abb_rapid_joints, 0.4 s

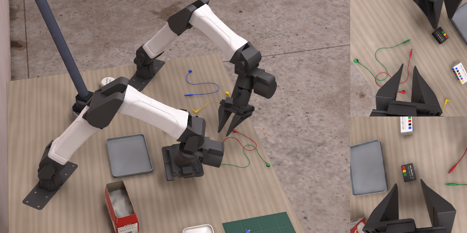R joints 20 37 80 74 65 69, 367 -71 52, -32 34 -88, 78 63 -4, 57. L joints 15 38 74 65 61 98, 464 68 71, -8 -47 -88, -99 14 1, 26. Camera 908 -1196 1311, -33 67 -66, 90 44 0
T_ROB_R: MoveAbsJ [20.0,37.4,80.3,74.1,64.5,69.0], vmax, fine, tool0;
T_ROB_R: g_MoveTo 57.0;
T_ROB_L: MoveAbsJ [15.0,38.5,74.0,64.5,61.4,97.7], vmax, fine, tool0;
T_ROB_L: g_MoveTo 26.4;

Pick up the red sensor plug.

T_ROB_R: MoveAbsJ [20.7,39.4,81.3,72.2,63.1,68.1], vmax, fine, tool0;
T_ROB_L: MoveAbsJ [16.8,37.8,77.2,60.3,61.5,99.1], vmax, fine, tool0;
